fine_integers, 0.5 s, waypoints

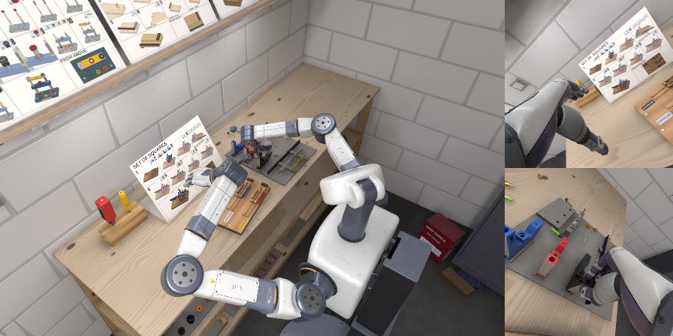R 647 -382 102, 0 1 -100, 0 -100 -1, 5, tips 15 32 125, 16 60 126, 6 43 75, -10 40 67, -21 39 60. L 540 90 339, 17 0 -99, -99 0 -17, 96, tips 15 12 123, 21 -106 124, 4 -106 125, -13 -107 122, -28 -104 102. Base. Camera -86 661 1253, 43 -57 -70, -81 -59 -1
64744,-38195,10216,-31350,63,-53,510,1528,3150,12465,1596,5990,12622,612,4332,7459,-968,4014,6654,-2126,3940,5999,53971,8964,33876,-21298,21319,-1841,9600,1509,1203,12308,2110,-10570,12422,396,-10625,12528,-1255,-10687,12156,-2816,-10442,10219,0,0,0

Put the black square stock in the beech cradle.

64768,-38182,10339,-31346,59,-49,0,1934,6914,10533,2282,2370,10467,618,4352,6897,-962,4010,6084,-2031,3942,5652,53988,8970,33866,-21300,21321,-1840,9600,1503,1197,12309,2112,-10565,12424,394,-10618,12530,-1257,-10691,12154,-2816,-10437,10222,0,1,1
